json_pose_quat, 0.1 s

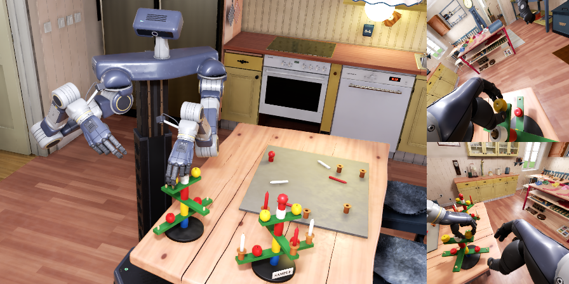R 459 -303 363, 0 58 -82, 100 0 0, 46, tips 15 16 125, 23 77 126, 6 78 126, -10 40 66, -21 39 59. L 528 -139 249, -4 -9 -100, -82 58 -2, 25, tips 15 -27 124, 24 -67 126, 6 -67 125, -10 -43 56, -22 -41 51. Base. Camera 1725 -595 1063, -79 40 -46, 43 90 4
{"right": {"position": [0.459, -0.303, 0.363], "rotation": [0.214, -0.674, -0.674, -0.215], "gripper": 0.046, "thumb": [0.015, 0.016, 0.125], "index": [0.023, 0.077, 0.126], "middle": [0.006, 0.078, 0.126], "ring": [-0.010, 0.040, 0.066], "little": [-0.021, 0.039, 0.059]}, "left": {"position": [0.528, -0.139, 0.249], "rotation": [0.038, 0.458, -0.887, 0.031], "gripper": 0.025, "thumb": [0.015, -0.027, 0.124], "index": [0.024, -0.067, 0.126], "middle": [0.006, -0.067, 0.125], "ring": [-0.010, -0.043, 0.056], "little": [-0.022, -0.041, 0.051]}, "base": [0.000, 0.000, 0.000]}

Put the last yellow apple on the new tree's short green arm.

{"right": {"position": [0.460, -0.303, 0.362], "rotation": [0.214, -0.674, -0.674, -0.213], "middle": [0.006, 0.077, 0.126], "ring": [-0.010, 0.041, 0.065], "little": [-0.021, 0.040, 0.059]}, "left": {"position": [0.529, -0.140, 0.245], "gripper": 0.010, "thumb": [0.017, -0.048, 0.117], "index": [0.022, -0.055, 0.122], "middle": [0.006, -0.055, 0.121], "ring": [-0.010, -0.042, 0.056], "little": [-0.021, -0.041, 0.051]}}
